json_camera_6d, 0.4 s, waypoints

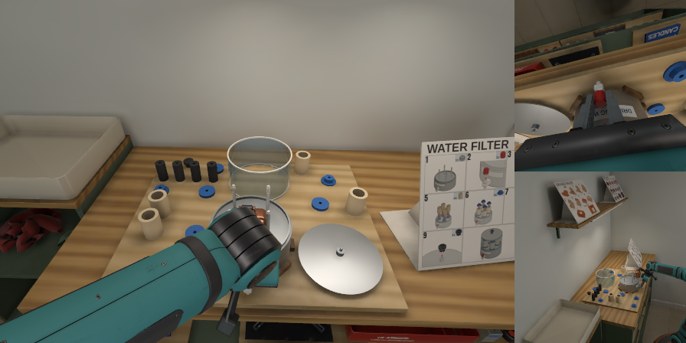R -19 219 540, 1 54 84, -100 -2 2, 21. Camera 573, 1 -79 -61
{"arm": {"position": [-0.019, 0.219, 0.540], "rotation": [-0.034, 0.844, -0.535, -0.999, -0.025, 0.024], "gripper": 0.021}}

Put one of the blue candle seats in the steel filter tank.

{"arm": {"position": [-0.019, 0.214, 0.536], "rotation": [-0.026, 0.843, -0.537, -1.000, -0.020, 0.017], "gripper": 0.038}}
